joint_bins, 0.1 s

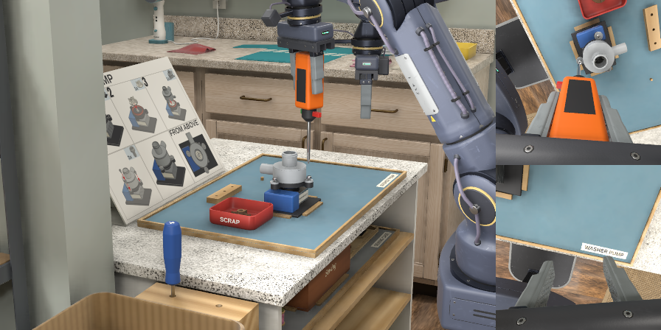R joints -33 14 -19 98 -15 75 1, 413 -172 181, -1 0 -100, 32 -95 -1, 56. L joints -20 31 20 67 -21 95 -75, 461 29 262, -4 -8 -100, 91 -42 0, 42. Torso joints 460. Base. Camera -157 1469 546, 44 -85 -27, -89 -46 -1

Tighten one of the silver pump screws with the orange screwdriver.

128 128 128 128 128 128 128 129 129 130 128 130 128 125 127 75 128 128 128 128
